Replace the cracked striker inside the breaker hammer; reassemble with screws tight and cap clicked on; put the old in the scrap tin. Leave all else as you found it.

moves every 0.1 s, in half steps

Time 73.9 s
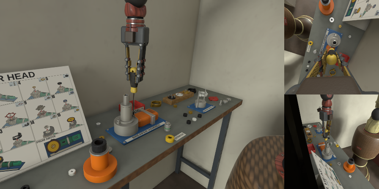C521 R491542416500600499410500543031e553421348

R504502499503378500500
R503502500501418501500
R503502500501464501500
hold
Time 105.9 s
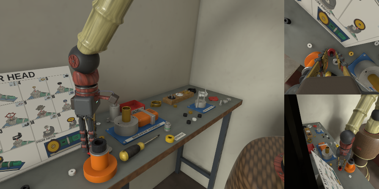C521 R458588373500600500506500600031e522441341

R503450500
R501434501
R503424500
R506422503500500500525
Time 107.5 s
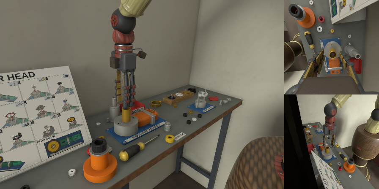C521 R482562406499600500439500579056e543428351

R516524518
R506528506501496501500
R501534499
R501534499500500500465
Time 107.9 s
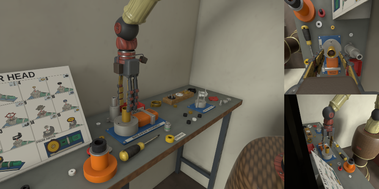C521 R484569410499600500433500575056e542431354

R501530499
R501522499
R503512497
R501502499
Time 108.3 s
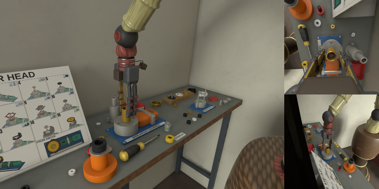C521 R484574410500600500434500575045e540434356

hold
hold
hold
R501472499
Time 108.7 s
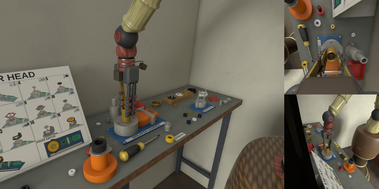C521 R484574410500600500434500575034e540434356

R501446499
R501420499
R506414500
R513428510
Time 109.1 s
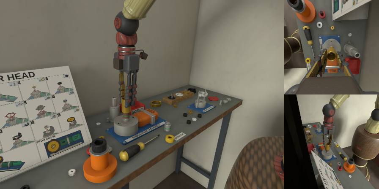C521 R484562409499600500434500575034e545428351

R524450521
R541476535
R555486549
R571500562
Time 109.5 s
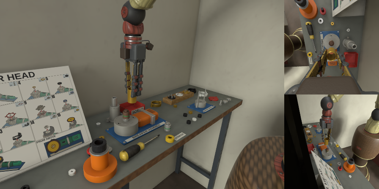C521 R490556414500600499434500575034e549426352

R584508572
R589518578
R589522578
R588528576
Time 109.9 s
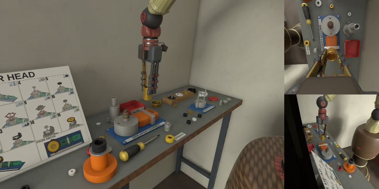C521 R508559431499600499434500575034e555428360

R586534575
R576544565
R565556554
R550572538
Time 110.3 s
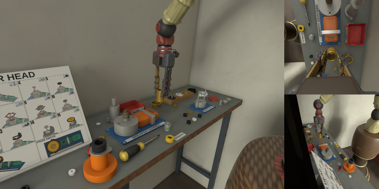C521 R524568445499600499434500575034e559434371

R535582527
R517578511
R506562503503500500500
R499540496
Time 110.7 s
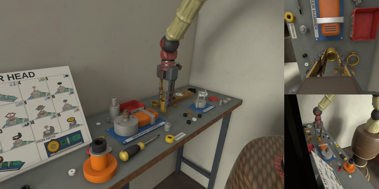C521 R528584449500600499434500575034e559442379

R500524494
hold
hold
hold
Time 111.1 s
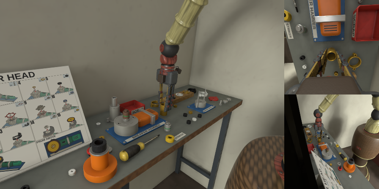C521 R528587449499600500434500575034e558444380

R500498497500500500510
R500496497
hold
hold
hold
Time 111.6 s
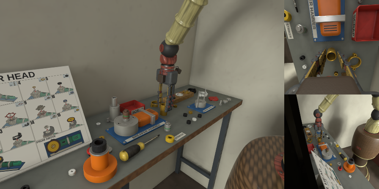C521 R528587449500600500434500575043e558444380

R500494497500500500505
R501484499
R501472499
R501452499
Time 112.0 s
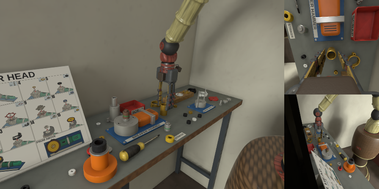C521 R528584449500600500434500575048e558442379

R499438496
R489438486
R477452475
R460468460
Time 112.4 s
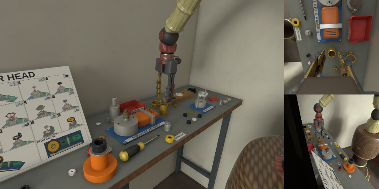C521 R525573446500600500434500575048e559437374

R446474452
R431482436
R419488425
R415496418500500500500
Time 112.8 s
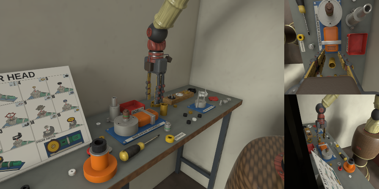C521 R511571433500600500434500575048e554433367

R414498420
R415502418
R416504420
R426506429
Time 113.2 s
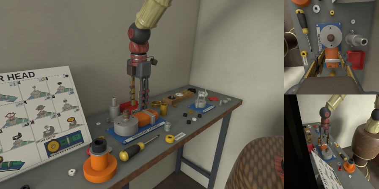C521 R494572418500600500434500575048e546432359

R438508441
R455510458
R467512470499500501466
R484514484
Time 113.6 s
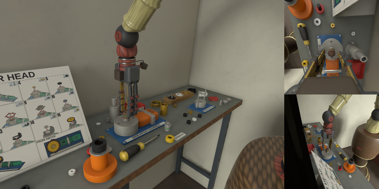C521 R484575410500600500434500575048e540434356

R496514493
R501508499
hold
hold
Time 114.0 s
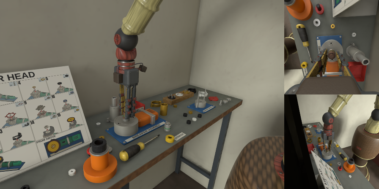C521 R484577410500600500434500575028e539435356

hold
hold
R501480499
R503464500
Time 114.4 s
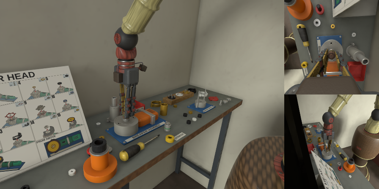C521 R484575410500600500434500575026e539435356

R516456504501504501500
R533460507500508500500
R552468513500514500500
R569474518500518500500
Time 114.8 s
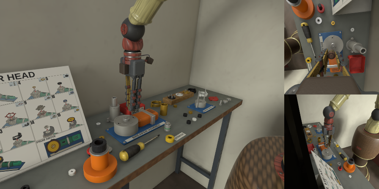C521 R491568411499600500439500579026e545430354

R591482522500524500500
R603486527500528500500
R610492528499530499500
R612498527500530497500
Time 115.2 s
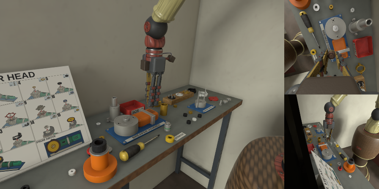C521 R512566417499600500455500589026e555426354

R612510527500530497500
R609518527501528499500
R598532524500526497500
R582546520500522497500
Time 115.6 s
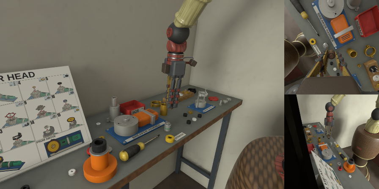C521 R532571422499600500473500596026e564425357

R561568513500516497500
R542584508501512499500
R523580503
R508564500
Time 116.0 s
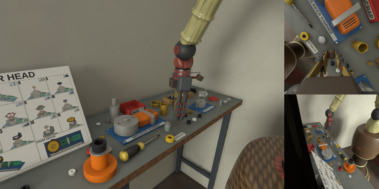C521 R540587424500600499480500598026e564433366

R500540497
R500524494
R500508497
hold
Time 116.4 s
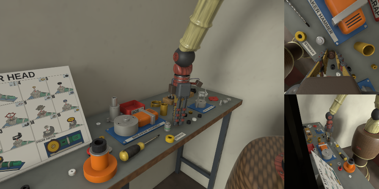C521 R540592424500600500480500598026e563436369

hold
R501498499500500500511
R501496499
hold
hold
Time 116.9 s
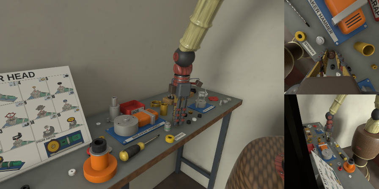C521 R540592424500600500480500598027e563436370

R500496497
R500494497500500500509
R500484497
R500472497
